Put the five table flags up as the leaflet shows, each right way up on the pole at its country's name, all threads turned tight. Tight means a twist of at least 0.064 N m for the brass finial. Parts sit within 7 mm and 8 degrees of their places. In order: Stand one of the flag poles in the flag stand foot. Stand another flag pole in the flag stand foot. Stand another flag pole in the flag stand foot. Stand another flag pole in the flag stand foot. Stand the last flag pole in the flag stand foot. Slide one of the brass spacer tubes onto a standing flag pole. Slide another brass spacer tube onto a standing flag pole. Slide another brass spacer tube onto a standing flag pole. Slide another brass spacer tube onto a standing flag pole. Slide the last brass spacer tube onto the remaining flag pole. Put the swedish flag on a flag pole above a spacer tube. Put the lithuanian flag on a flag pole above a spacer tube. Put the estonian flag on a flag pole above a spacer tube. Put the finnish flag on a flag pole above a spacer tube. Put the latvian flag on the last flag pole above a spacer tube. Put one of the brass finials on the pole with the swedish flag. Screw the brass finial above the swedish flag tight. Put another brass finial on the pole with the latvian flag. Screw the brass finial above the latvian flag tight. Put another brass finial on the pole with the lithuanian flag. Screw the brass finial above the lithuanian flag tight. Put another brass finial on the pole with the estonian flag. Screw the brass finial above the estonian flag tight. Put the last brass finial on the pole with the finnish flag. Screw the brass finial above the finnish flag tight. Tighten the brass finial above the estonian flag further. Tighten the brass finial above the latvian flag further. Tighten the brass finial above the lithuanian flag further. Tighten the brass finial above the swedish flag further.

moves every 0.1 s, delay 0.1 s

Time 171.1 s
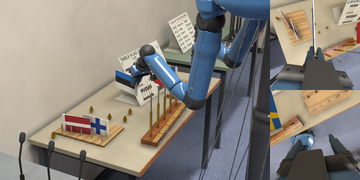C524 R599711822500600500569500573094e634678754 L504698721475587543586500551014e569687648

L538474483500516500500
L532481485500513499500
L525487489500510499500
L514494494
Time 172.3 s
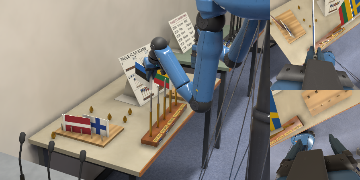C524 R599711821500600500569500573094e634678754 L522687713485587547595499532014e574687643

L500502499499493500500
L501504500500496500500
L501508500
L501512499
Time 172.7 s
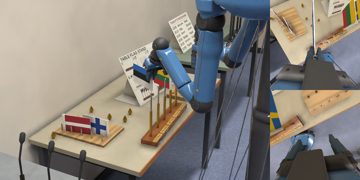C524 R599711822500600500569500573094e634678754 L522688713481587545592499540014e575687642

L500513499
L500508500
hold
L500500500
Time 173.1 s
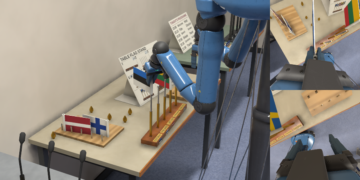C524 R599711821500600500569500573094e634678754 L522693713482587545592499540014e578687639

hold
hold
L500509500
L500522500
L500532499
